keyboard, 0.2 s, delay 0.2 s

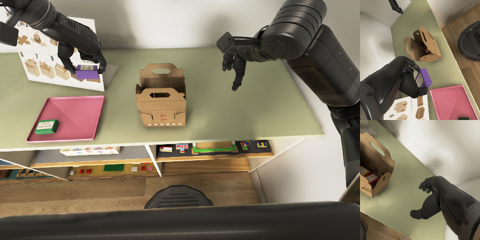R 155 337 363, 0 100 0, -14 0 99, 70, tips 15 4 124, 21 89 125, 4 90 125, -12 90 121, -27 92 108. L -251 291 339, -33 94 8, -90 -29 -33, 31, tips 15 -14 124, 16 -76 126, 6 -45 62, -10 -43 56, -22 -41 51. Base. Head -2 57. Camera 1390, 0 85 52, 100 0 0

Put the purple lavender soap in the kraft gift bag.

L> d51 r5 w8 k4 e5 x15
